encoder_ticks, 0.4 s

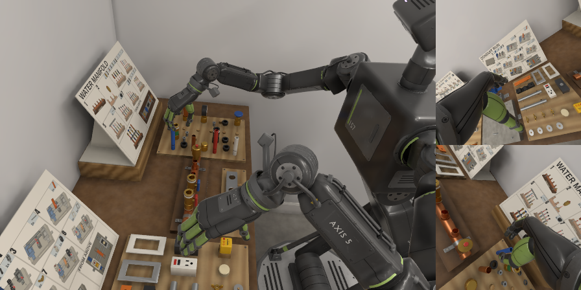R joints 46 39 -28 86 51 -76 1, 590 -282 949, -1 -1 -100, 94 34 -1, 39, tips 15 20 124, 24 74 125, 6 74 126, -10 40 66, -21 39 59. L joints 74 59 -50 107 64 -90 39, 519 299 1113, 0 0 -100, -100 0 0, 96, tips 15 12 123, 21 -106 124, 4 -106 125, -13 -107 122, -28 -104 102. Torso joints 450. Base. Camera 584 650 1635, -11 -76 -64, -99 8 8
2567,2494,1728,3028,2633,1184,2054,39,15,20,124,24,74,125,6,74,126,-10,40,66,-21,39,59,2892,2716,1483,3263,2780,1026,2489,96,15,12,123,21,-106,124,4,-106,125,-13,-107,122,-28,-104,102,450,0,0,2048

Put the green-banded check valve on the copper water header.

2563,2531,1763,2904,2634,1243,2010,39,15,20,125,24,73,125,6,74,125,-10,41,66,-21,39,59,2892,2716,1483,3263,2780,1026,2488,96,15,12,123,21,-106,124,4,-106,125,-13,-107,122,-28,-104,102,450,0,0,2048
